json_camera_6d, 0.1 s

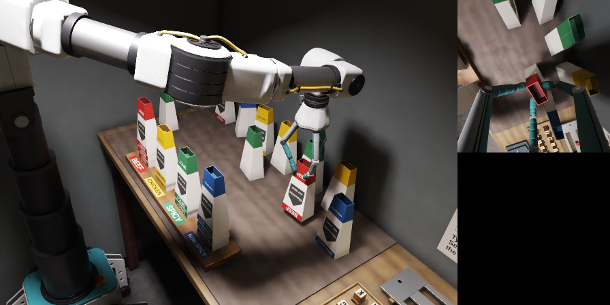R 200 47 1049, -3 81 58, 94 23 -27, 34, tips 0 -22 199, 22 14 200, -20 10 199. Base. Camera 1616, 3 -82 -58
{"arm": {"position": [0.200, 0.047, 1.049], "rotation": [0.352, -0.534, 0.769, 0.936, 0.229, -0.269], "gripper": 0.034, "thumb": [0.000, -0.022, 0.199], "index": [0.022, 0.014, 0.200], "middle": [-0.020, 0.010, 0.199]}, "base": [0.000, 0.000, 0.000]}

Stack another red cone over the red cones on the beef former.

{"arm": {"position": [0.151, -0.004, 1.042], "rotation": [0.360, -0.531, 0.768, 0.932, 0.236, -0.274], "gripper": 0.019, "thumb": [0.000, -0.020, 0.198], "index": [0.016, 0.009, 0.198], "middle": [-0.016, 0.011, 0.198]}, "base": [0.000, 0.000, 0.000]}
